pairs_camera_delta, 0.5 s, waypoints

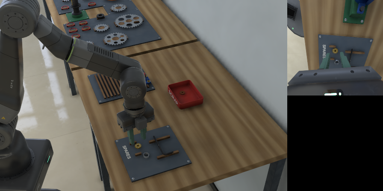R -20 141 1244, 5 77 64, 87 -35 35, 33. Base. Camera 941, -5 -77 -63

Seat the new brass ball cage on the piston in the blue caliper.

position x=+3 y=+23 z=+22 rotation rx=-0.1 ry=-0.1 rz=-0.1 | base forward=+0 left=+0 turn_left=+0.0
